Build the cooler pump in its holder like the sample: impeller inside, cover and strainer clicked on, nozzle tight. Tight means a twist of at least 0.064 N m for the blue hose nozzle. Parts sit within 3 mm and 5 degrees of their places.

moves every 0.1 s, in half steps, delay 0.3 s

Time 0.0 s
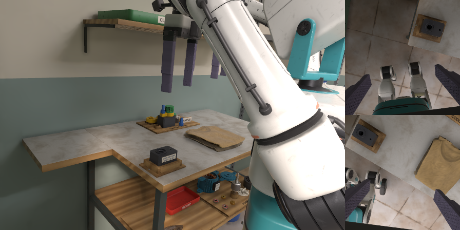C516 R547526483500600500542500591128e617483475 L506528412500600500542500591128e505477339

hold
R500494500 L500494500
R500480500e500482500 L500480500e500482500
R500464500e500464500 L500464500e500464500
R500458500e500456500 L500458500e500456500
R500464500e502460501 L500464500e498458499
R500476500e501472503 L500476500e498470499
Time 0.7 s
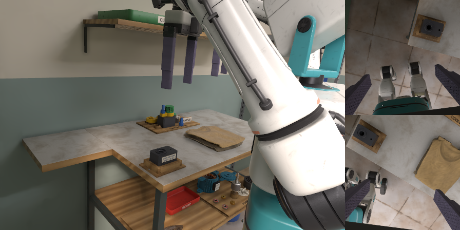C516 R547522483500600500542500591128e617481474 L506525412500600500542500591128e506476339

R500490500 L500490500
hold
hold
hold
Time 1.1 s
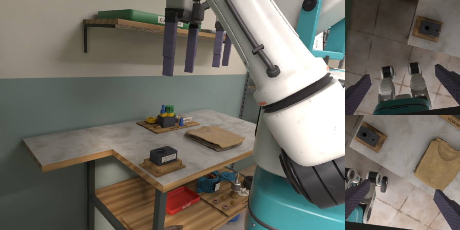C516 R547516483500600500542500591128e617473475 L506518412500600500542500591128e505467339

hold
R502500501
R506502505500502500500
R512504512499506502500
R518504518499508502500e520508500
R527508522499510502500e527510499
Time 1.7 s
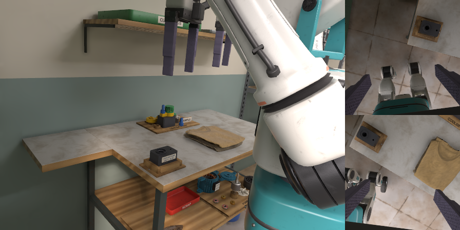C516 R547516483500600500542500591128e617473475 L506518412500600500542500591128e505467339

R533512524499512502500e534518503
R537516529498514504500e538524505
R543522531498516504500e542530505
R545528530496516503500e543536507
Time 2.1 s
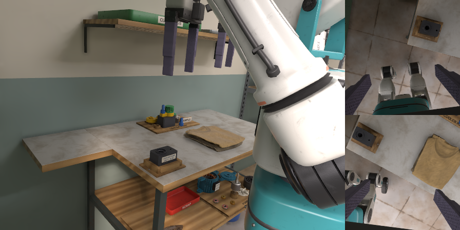C516 R551517486499600499547501588128e621475475 L506518412500600500542500591128e505467339

R544534528494516504500e542540509
R543540525492516503500e541546511
R541548522492514503500e536552513
R532554517493512501500
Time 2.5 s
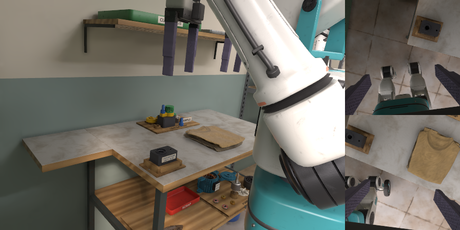C516 R560522493496600498557505582128e631482477 L506518412500600500542500591128e505467339

R524560509491510500500
R516562503488506501500e517564519
R505562498490502502500e509568522
R494562493492500498500e498562523
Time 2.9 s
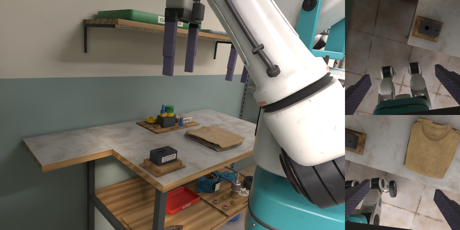C516 R568532497492599492565511575128e639494479 L506518412500600500542500591128e505467339

R486560487492496498500e488562525
R478556481495494497500e484560525
R470550479498490499500e475552526
R466544477501488498500e470548526
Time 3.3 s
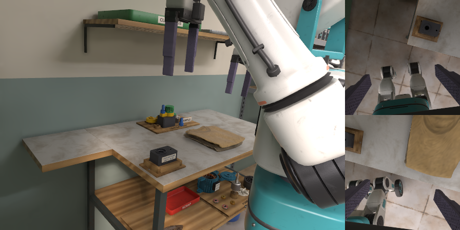C516 R570546497490598485567518572128e642508484 L506518412500600500542500591128e505467339

R463538476502488496500e464538525
R461530475504486497500e460526523
R463524476505484498500e459520520
R465518477508486497500e458516518
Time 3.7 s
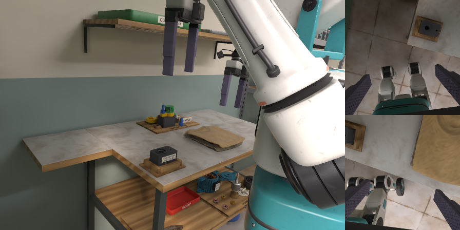C516 R564557493492598482562519576128e637519489 L506518412500600500542500591128e505467339

R467512480510486498500e459510516
R469508481512488499500e464502511 Le498498499
R474506485512488499500e464498510
R475502488512488499500e469494510 Le500502500
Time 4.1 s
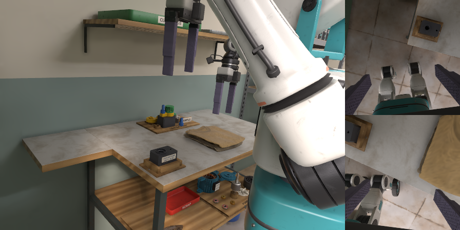C516 R556563487497599485554514583128e627524494 L506518412500600500542500591128e505467339

R480502491510492498500e475492506
R486500493509494500500e481494502
R489500495507494499500e486494502
R491498496504496500500e488496503
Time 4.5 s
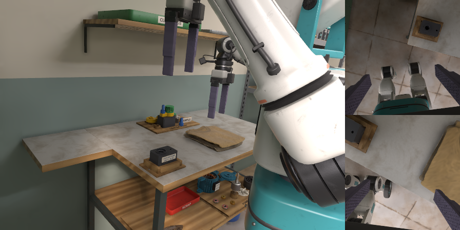C516 R550564484499600493546506589128e619524496 L506518412500600500542500591128e505467339

R495498497503498499500e493496501
hold
hold
hold
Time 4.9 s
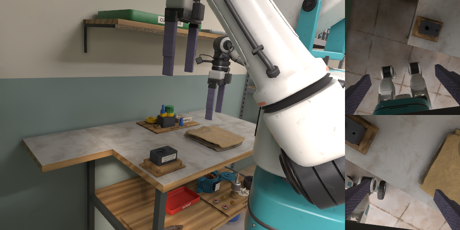C516 R547564483500600499543501590128e616523497 L506518412500600500542500591128e505467339

B500500502
B500500508
B500500515
B500500521
B500500527
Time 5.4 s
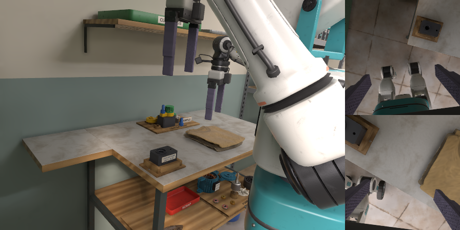C516 R546564483500600500542500591128e615523497 L506518412500600500542500591128e505467339

R498500499 B500500534
L499500497 B500500540
B500500545
B500500551
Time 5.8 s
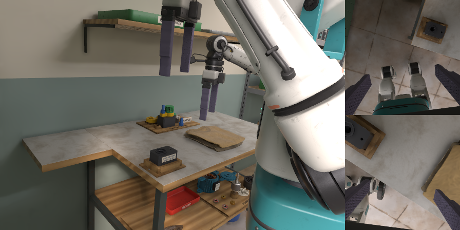C516 R539564480500600500536500593128e607523499 L503518407500600500536500593128e507467334

B500500556
B500500561
R498500499 B500500565
B500500569
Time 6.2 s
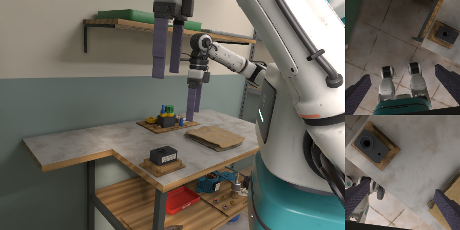C516 R523564473501600500523500597128e587522501 L498518395500600500523500597128e511467323

B500500573
B500500576
B500500579
B500500581
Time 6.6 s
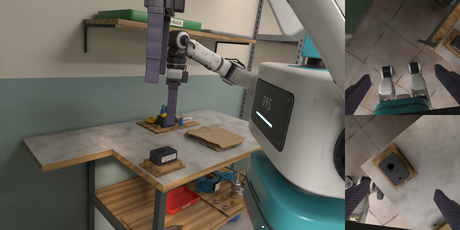C516 R502564458501600500504500600128e560522498 L493518377500600500503500600128e520467309

B500500582
B500500583
B500500584
B500500584
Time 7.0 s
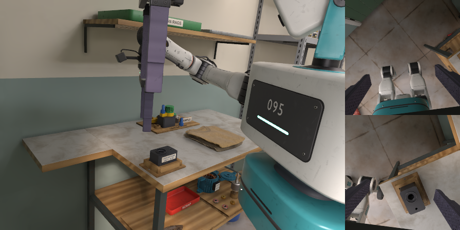C516 R482564436501600500480500598128e528522489 L492518355500600500479500598128e535467295

L499500498 B500500584
B500500583
B500500581
B500500579
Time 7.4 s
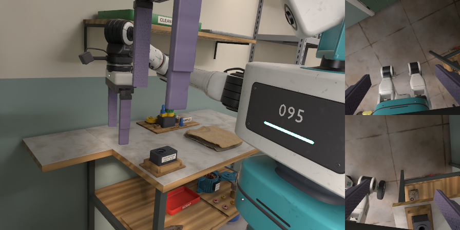C516 R466564407501600500456500590128e497522470 L497518332500600500455500589128e553467285

B500500577
B500500574
B500500571
B500500567
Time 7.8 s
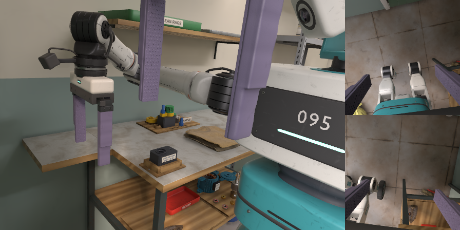C516 R459564380501600500437500578128e473522445 L505518313500600500437500578128e573467279

L500500502 B500500563
B500500558
B500500553
B500500547
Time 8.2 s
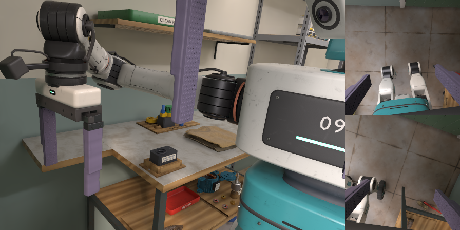C516 R458564352501600501421500562128e458522419 L518518296500600500421500561128e591467279

R499500502 B500500542
B500500536
B500500530
B500500523
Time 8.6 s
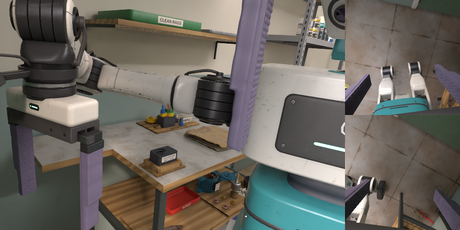C516 R462564328501600501411500546128e450522397 L532518285500600500411500546128e605467281

B500500517
R499500502 L499500502 B500500511
hold
B495500498
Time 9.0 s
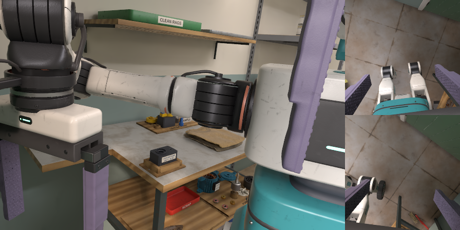C516 R466564317500600501407500537128e448523384 L539518280500600500407500537128e612467283

B486500492
B476500487
B467501482
B459501478
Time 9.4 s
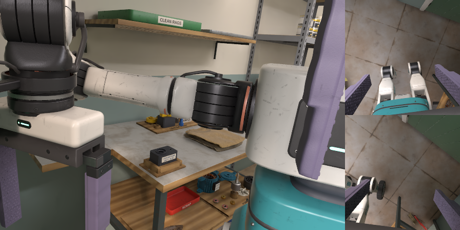C516 R467564315500600501407500535128e448523383 L541518280500600500406500535128e614467284

L499500502 B452501474
B445501470
R500500504 B439502467
B436502465
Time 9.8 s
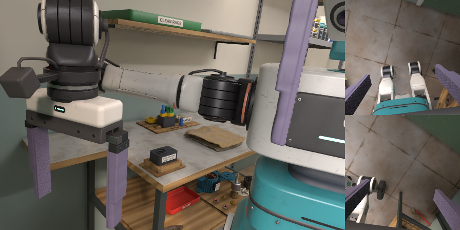C516 R470564334501600501409500540128e454523403 L541518295500600500408500540128e615467296

L502498501 B434502463
B432503463
B432503463
B434502464
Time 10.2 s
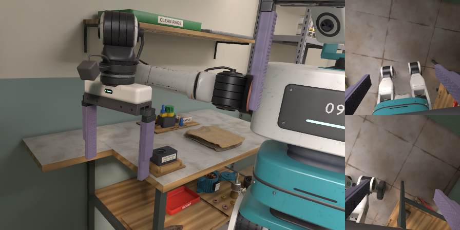C516 R478564370501600500413500549128e469523440 L545518324500600500413500549128e618467317

B437502465
B441502468
B447501471
B454501475
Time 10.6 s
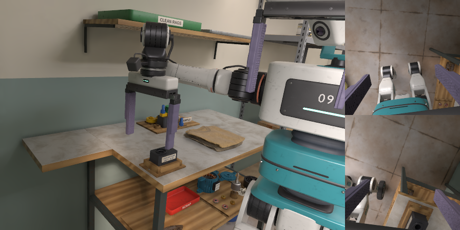C516 R492564409500600500419500559128e491523479 L554518356500600500419500559128e625467341

R498500498 B461501479
B469501483
R499500496 B479500488
B489500493
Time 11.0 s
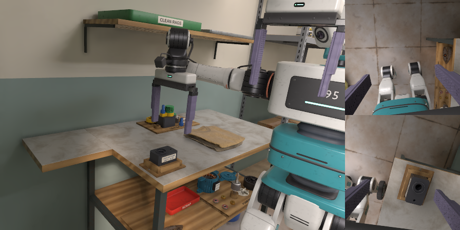C516 R506564439500600500425500566128e511523509 L563518381500600500425500566128e632467359

B497500495
B500500485
L500500498 B500500468
R500500504 L500500504 B500500452
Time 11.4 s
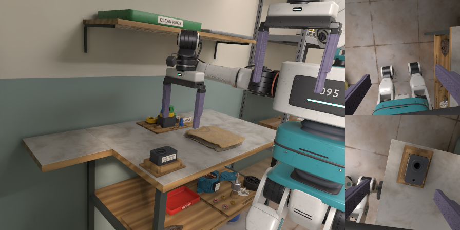C516 R513564451500600500427500569128e521523521 L567518391500600500427500568128e636467366

R500500506 B500500441
B500500436
B499500436
B499500442
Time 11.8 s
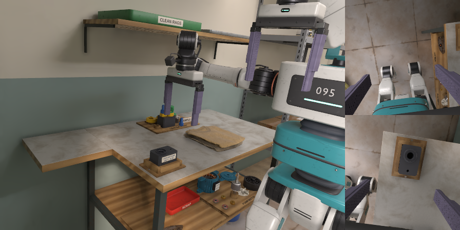C516 R513564459501600501432500573128e527523531 L563518395500600500432500573128e629467367

B500500453
B500500469
R499500496 B500500486
L502500498
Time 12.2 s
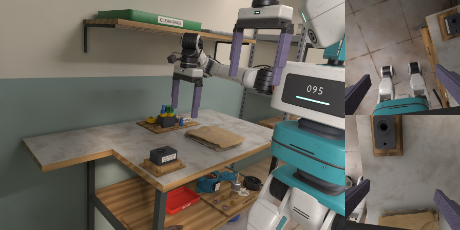C516 R518564486501600500449500586128e545523551 L554518413500600500449500586128e613467371

hold
L500500498
R500500500
hold
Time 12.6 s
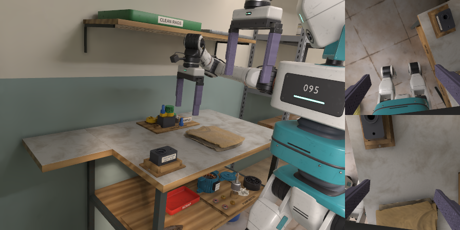C516 R520564493501600500454500589128e551523556 L552518418500600500454500589128e609467372

hold
R502504518500508500494
R504510538500516500484
R506514556500522500500
R507516568500528500473
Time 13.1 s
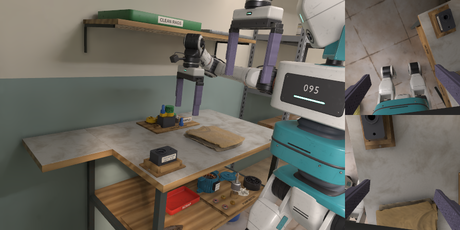C516 R520564493501600500454500589128e551523556 L552518418500600500454500589128e609467372

R507518578500532500500
R508520584500534500487
R509520586500536500500
R507520587500536500488
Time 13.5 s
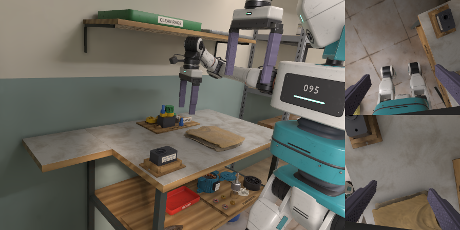C516 R522567504501600500469500595100e560524563 L552518418500600500454500589128e609467372

R507518589502534500500e566508522
R507516589502534500488e565504516
R507514587500536500500e566488512
R507512587500536500487e559476510
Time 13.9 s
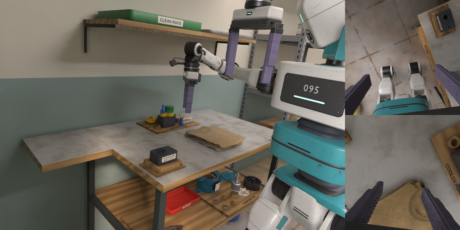C516 R523570520501600499492501600077e577526571 L552518418500600500454500589128e609467372

R505508589502536502500
R501506590502534502490
R497506589502534500500
R495508589502536500500
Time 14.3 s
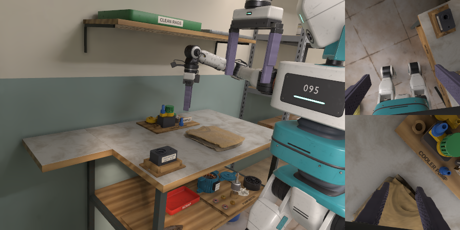C516 R525574542501600499522501597050e591524574 L552518418500600500454500589128e609467372

R493512588500536500500
R488516585500534502500e498506500
R478522578502534502500
R471530566502532500500
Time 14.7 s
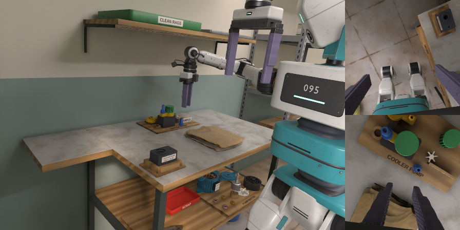C516 R525576562500600500547500588040e597522574 L552518418500600500454500589128e609467372

R471538545502526500500
R473544524502518502500
R482540510502510502500
R490530502
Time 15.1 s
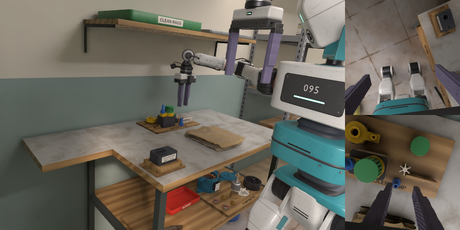C516 R522580577500600499566501575040e595523574 L552518418500600500454500589128e609467372

R498516500
hold
hold
hold
